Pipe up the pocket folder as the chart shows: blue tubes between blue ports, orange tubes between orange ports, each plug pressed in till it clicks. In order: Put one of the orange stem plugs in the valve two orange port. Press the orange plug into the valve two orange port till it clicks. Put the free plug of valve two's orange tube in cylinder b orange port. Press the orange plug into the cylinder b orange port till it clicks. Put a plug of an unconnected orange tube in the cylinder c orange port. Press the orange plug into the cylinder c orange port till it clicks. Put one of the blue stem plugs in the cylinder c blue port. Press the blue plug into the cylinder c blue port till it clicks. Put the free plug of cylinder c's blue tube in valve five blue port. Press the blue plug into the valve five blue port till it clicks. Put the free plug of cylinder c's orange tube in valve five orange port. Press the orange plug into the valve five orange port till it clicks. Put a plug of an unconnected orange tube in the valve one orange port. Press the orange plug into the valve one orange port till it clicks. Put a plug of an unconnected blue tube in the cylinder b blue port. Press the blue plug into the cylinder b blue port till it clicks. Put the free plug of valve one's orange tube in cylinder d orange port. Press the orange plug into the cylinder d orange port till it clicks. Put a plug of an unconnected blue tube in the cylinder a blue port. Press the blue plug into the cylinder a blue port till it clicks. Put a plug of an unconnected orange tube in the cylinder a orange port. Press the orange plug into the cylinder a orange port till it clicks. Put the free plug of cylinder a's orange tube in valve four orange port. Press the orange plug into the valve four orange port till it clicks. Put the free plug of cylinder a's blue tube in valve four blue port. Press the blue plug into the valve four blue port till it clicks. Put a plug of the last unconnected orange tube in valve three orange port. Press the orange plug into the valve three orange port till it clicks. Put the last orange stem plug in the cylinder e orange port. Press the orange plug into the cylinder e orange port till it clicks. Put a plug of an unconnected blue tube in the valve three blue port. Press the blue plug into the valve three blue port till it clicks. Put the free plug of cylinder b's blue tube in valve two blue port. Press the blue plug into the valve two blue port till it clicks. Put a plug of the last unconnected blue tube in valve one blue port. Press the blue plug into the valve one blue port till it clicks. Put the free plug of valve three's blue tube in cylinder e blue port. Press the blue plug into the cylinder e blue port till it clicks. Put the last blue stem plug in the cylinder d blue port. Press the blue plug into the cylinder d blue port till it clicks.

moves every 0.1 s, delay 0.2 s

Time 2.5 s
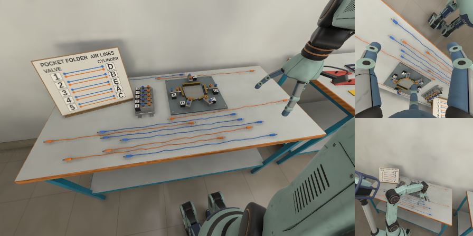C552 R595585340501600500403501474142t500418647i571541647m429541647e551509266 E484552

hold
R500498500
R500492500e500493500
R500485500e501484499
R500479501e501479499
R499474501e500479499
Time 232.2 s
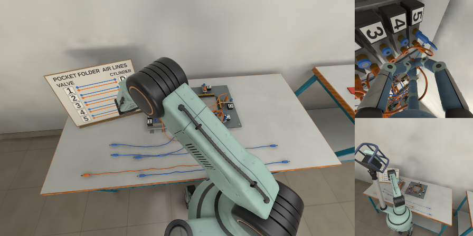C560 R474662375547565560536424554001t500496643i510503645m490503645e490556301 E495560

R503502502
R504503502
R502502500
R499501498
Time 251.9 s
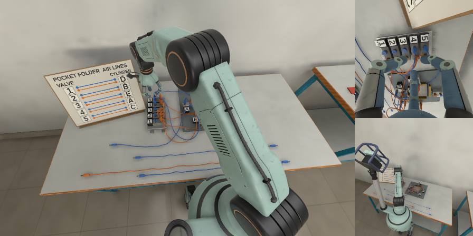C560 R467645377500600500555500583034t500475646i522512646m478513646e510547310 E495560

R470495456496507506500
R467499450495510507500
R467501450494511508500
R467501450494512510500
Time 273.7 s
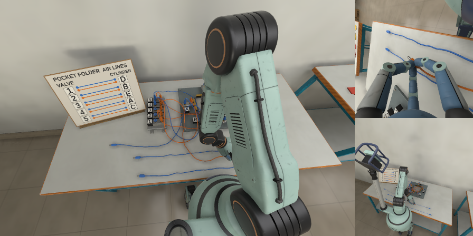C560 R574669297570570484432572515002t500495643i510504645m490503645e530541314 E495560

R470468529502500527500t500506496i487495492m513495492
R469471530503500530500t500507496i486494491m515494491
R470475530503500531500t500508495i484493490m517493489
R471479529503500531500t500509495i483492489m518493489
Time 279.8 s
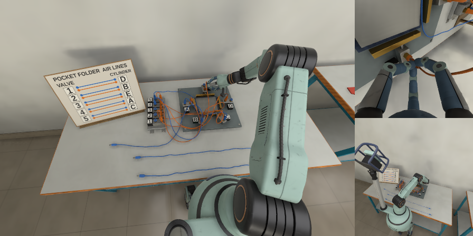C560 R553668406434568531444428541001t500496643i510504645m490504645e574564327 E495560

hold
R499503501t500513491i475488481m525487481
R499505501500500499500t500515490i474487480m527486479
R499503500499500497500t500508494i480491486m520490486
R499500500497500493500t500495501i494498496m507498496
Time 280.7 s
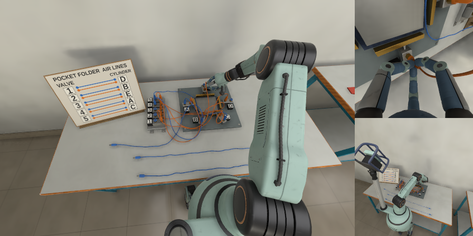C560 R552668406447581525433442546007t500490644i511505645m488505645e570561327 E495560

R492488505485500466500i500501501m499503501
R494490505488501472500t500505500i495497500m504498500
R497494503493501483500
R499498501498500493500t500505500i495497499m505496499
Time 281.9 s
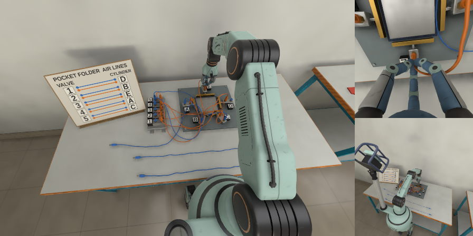C560 R550662407500600500416500554001t500494648i507504649m491505648e550561329 E495560

Rt500527481i467480471m533481472
R500502500t500530479i464479467m536479468
R501506500i466479467
R501510499
R501512499i467479468
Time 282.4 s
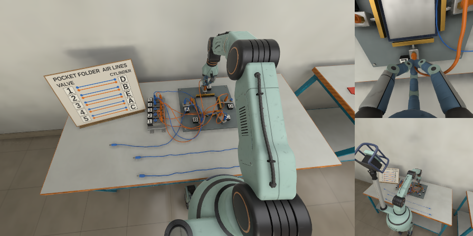C560 R550662407500600500416500554000t500495648i504504648m492505648e550561329 E495560

R500513500
R500512500
hold
hold
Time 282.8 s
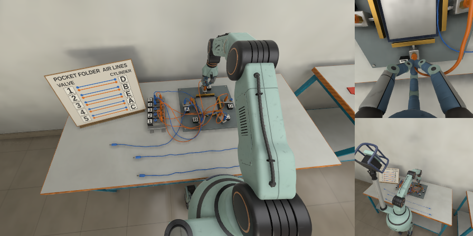C560 R551663408500600501416500554000t500495648i503504647m492505648e550562330 E495560

R500505500t500525482i471481473m532481472
R500498500t500508492i488491488m516490487
R500493500t500487498i509503497m495502496
R500488500t500483499i517509499m487507498
R500478500t500480500i519511500m485509499
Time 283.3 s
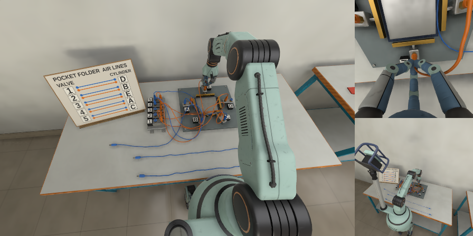C560 R551663407500600500416500554000t500493647i504503647m492504647e550561329 E495560

R500470499t500489501i516510501m488508501
R500468499i512507500m495503501
R499468499i506503500
R493473491499502500500i498499501m501499501
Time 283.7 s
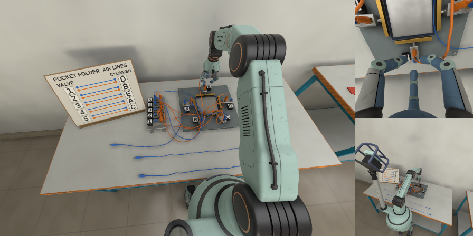C560 R551653407500600500416500554035t500475646i523513646m479512646e550557327 E495560

R484479481498505501500t500501500i495497501
R474488468495510501500
R465494458492516501500
R461498453490521502500i498499500
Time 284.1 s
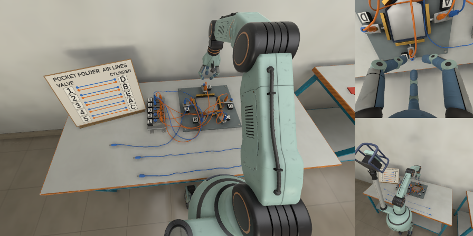C560 R546642401499600498419500559035t500475646i524513647m479512647e549548322 E495560

R461501453489524503500
R461502452488527503500
R461502452487529503500
R462502454486530503500
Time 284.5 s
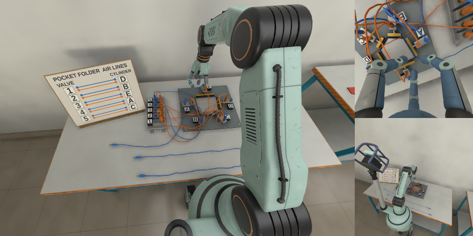C560 R528641381493599486442508581033t500476646i521512647m479512647e542538315 E495560

R462502454485531504500
R465502457486531504500
R465503457486532504500
R466503457486532504500
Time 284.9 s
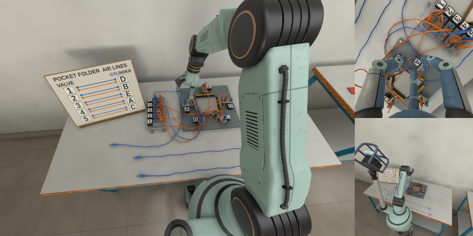C560 R511642361479594473482524596032t500476646i521512647m479512647e538532309 E495560

R466503457486531504500
R466505457486531503500
R465507457486531503500
R465510457486531504500
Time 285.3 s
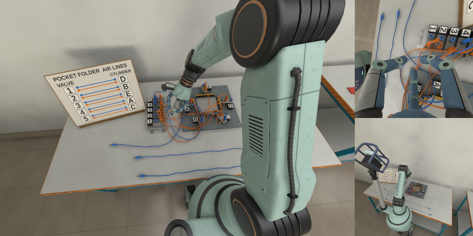C560 R495643342460586469525542587032t500476646i521512647m479512647e536527303 E495560

R465515456486531504500
R465521456487530504500
R465527456488530503500
R466532458488528503500
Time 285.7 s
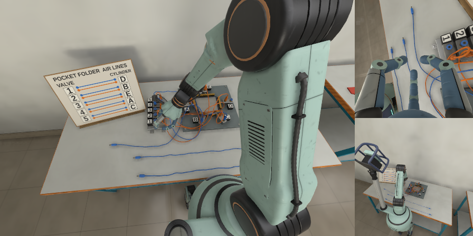C560 R478648323443578475556560557032t500476646i521512647m479512647e532524298 E495560

R468535461489525503500
R470538466491521502500
R473540471493517501500
R478540479496512501500
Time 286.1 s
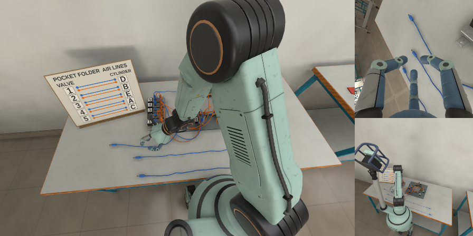C560 R463661306432572487569569521032t500476646i521512647m479512647e520530300 E495560

R484534488499506500500
R492520496500502500500
R498507499
hold
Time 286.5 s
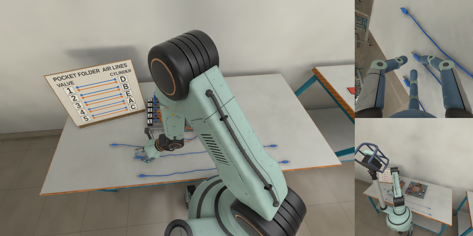C560 R454677298430571493571570507032t500476646i521512647m479512647e503544303 E495560

hold
R495506499500501500500
R491512498
R489513498500501500500
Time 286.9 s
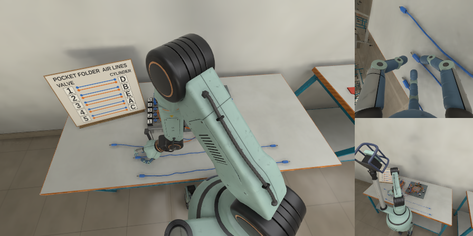C560 R453678298430571494571571506032t500476646i521512647m479512647e501546303 E495560

R489511499500502500500t500506500i494497500m506497500
R492509499t500512500i489494500m511494500
R497507499
R499505500t500504498i494496497m506496497
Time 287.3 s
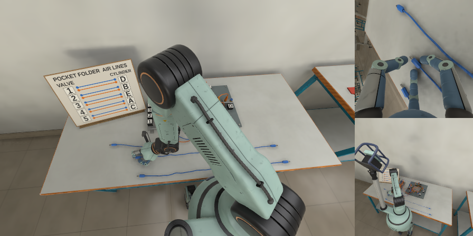C560 R449683298430571495571571505027t500479647i519511647m481511647e497551303 E495560

Rt500508496i488494493m512494493
R499503500t500512493i482492488m518492488
Rt500512493i481491488m519491488
Rt500508496i482493489m518493489
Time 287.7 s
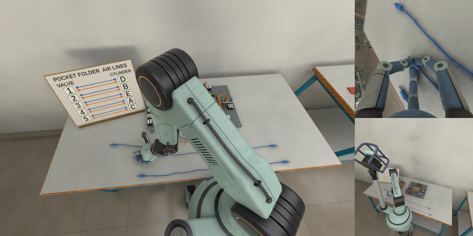C560 R448685297430571495571571505008t500489644i512504645m488504645e495553303 E495560

Rt500506497i484496491m516496491
hold
Rm517496491
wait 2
R502489502
R504476504500500497500
R511463508501499489500
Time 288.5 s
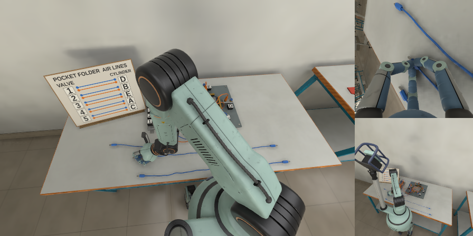C560 R448685298429571495571571505002t500493642i510501644m490501644e495553304 E495560

R519456511502498481500i483495491
R521462513502499479500
R519473513502499481500
R515482512502499484500
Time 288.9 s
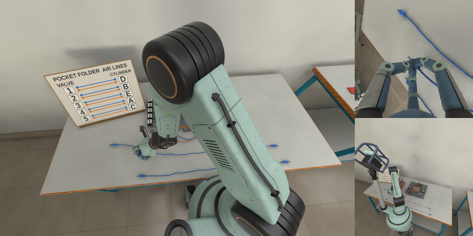C560 R453671301441580495580559507002t500494642i510502644m490502644e504535295 E495560

R511487509502499487500
R509490506502499489500
R509492506501500490500i483496490
R510492507501500490500
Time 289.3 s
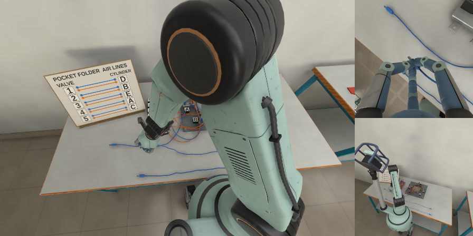C560 R461662305462592497592538509002t500494642i510502644m490502644e512524286 E495560

R510491507502499489500
R513489509502499486500
R517487512502499482500
R521485517503499476500
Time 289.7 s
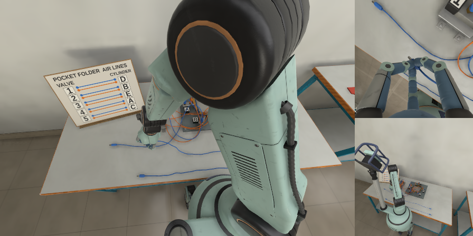C560 R465658308476597498597524510002t500494642i510502644m490502644e514521283 E495560

R525482522504499471500
R528481527505498468500
R529482531505498467500
R529484535505499468500
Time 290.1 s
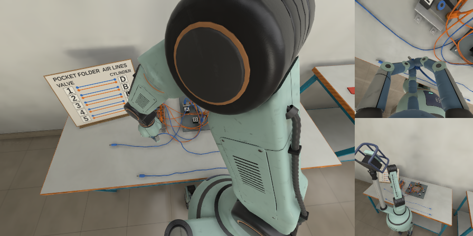C560 R475651316509600502599491512002t500494642i510502644m490502644e513521281 E495560

R531486541504498467500
R529488547503497472500
R526490552503495480500
R519493556502491487500
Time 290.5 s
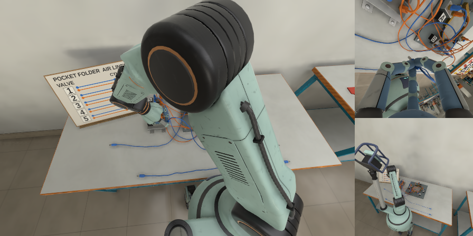C560 R490643331554584508583445513002t500494642i510502644m490502644e505529288 E495560

R510495560501485494500m517496490
R495497557501481498500
R480499554500477499500
R464502536500476500500
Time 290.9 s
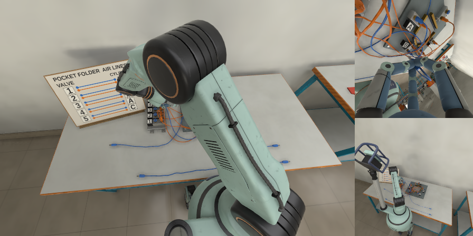C560 R498639356568571519568430520002t500494642i510502644m490502644e503538297 E495560

R450502512500476500500
R445508490500479500500
R448519479500482500500
R463532481500487500500
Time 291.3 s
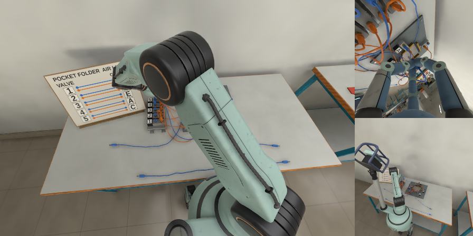C560 R484638372558570540557429541002t500494642i510502644m490502644e499543298 E495560

R481542490
R494543497
R499535500
R500522500
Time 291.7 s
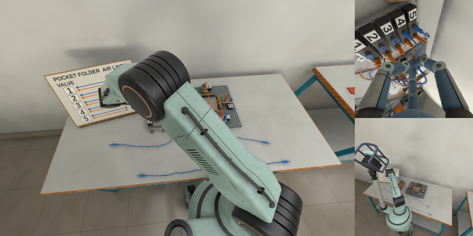C560 R467651366550570551548429551002t500494642i510502644m490502644e489550295 E495560

R501509499
hold
hold
hold
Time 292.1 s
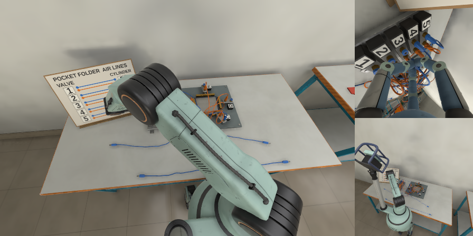C560 R467662366550570551548429551002t500494642i510502644m490502644e486557297 E495560

hold
R497505500
R495508500499500500500
R497507500m518497490
